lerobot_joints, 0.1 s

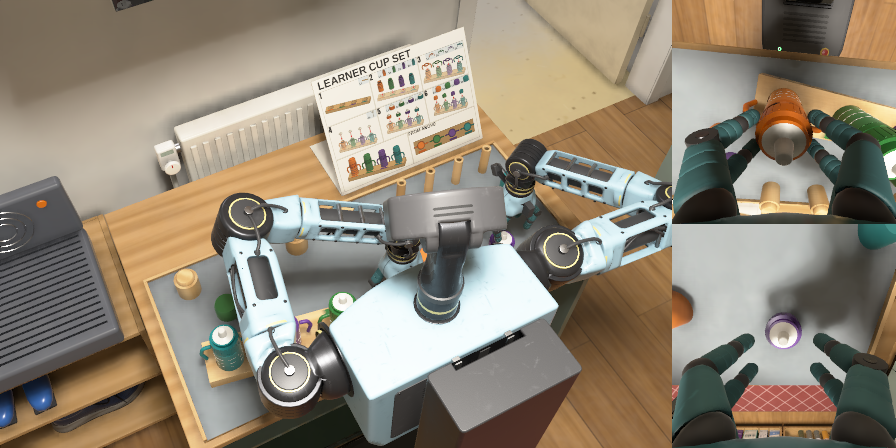R joints 110 100 -127 125 -103 78 -62, 327 -399 95, 0 0 -100, 0 -100 0, 60, tips 19 -38 131, 19 38 131, -19 38 131, -19 -38 131. L joints 100 -2 -107 108 -86 70 -158, 279 -86 129, 0 0 -100, -7 100 0, 49, tips 19 32 131, 19 -33 131, -19 -33 131, -19 32 131. Torso joints 624. Base. Camera -359 343 1403, 54 -25 -81, -45 -89 -3
{"right_j1.pos": 109.6, "right_j2.pos": 100.2, "right_j3.pos": -126.9, "right_j4.pos": 125.3, "right_j5.pos": -103.1, "right_j6.pos": 77.8, "right_j7.pos": -62.2, "right_grip.pos": 54, "right_thumb_x.pos": 18.9, "right_thumb_y.pos": -38.1, "right_thumb_z.pos": 130.6, "right_index_x.pos": 18.6, "right_index_y.pos": 38.3, "right_index_z.pos": 130.8, "right_middle_x.pos": -18.6, "right_middle_y.pos": 38.1, "right_middle_z.pos": 130.6, "right_ring_x.pos": -18.6, "right_ring_y.pos": -38.1, "right_ring_z.pos": 130.7, "left_j1.pos": 99.5, "left_j2.pos": -2.1, "left_j3.pos": -107.0, "left_j4.pos": 108.3, "left_j5.pos": -86.3, "left_j6.pos": 70.5, "left_j7.pos": -157.7, "left_grip.pos": 44, "left_thumb_x.pos": 18.9, "left_thumb_y.pos": 32.4, "left_thumb_z.pos": 130.6, "left_index_x.pos": 18.6, "left_index_y.pos": -32.7, "left_index_z.pos": 130.7, "left_middle_x.pos": -18.6, "left_middle_y.pos": -33.3, "left_middle_z.pos": 130.6, "left_ring_x.pos": -18.6, "left_ring_y.pos": 32.2, "left_ring_z.pos": 130.5, "t1.pos": 623.9, "forward.pos": 0.0, "left.pos": 0.0, "turn_left.pos": 0.0}

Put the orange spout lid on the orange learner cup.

{"right_j1.pos": 109.6, "right_j2.pos": 100.3, "right_j3.pos": -126.9, "right_j4.pos": 125.3, "right_j5.pos": -103.2, "right_j6.pos": 77.8, "right_j7.pos": -62.2, "right_grip.pos": 54, "right_thumb_x.pos": 18.9, "right_thumb_y.pos": -37.9, "right_thumb_z.pos": 130.6, "right_index_x.pos": 18.6, "right_index_y.pos": 38.5, "right_index_z.pos": 130.8, "right_middle_x.pos": -18.6, "right_middle_y.pos": 38.1, "right_middle_z.pos": 130.7, "right_ring_x.pos": -18.6, "right_ring_y.pos": -37.9, "right_ring_z.pos": 130.7, "left_j1.pos": 99.5, "left_j2.pos": -2.1, "left_j3.pos": -107.0, "left_j4.pos": 108.4, "left_j5.pos": -86.3, "left_j6.pos": 70.4, "left_j7.pos": -157.7, "left_grip.pos": 49, "left_thumb_x.pos": 19.0, "left_thumb_y.pos": 35.5, "left_thumb_z.pos": 130.5, "left_index_x.pos": 18.6, "left_index_y.pos": -35.8, "left_index_z.pos": 130.6, "left_middle_x.pos": -18.6, "left_middle_y.pos": -35.2, "left_middle_z.pos": 130.5, "left_ring_x.pos": -18.6, "left_ring_y.pos": 35.2, "left_ring_z.pos": 130.5, "t1.pos": 623.9, "forward.pos": 0.0, "left.pos": 0.1, "turn_left.pos": 0.0}
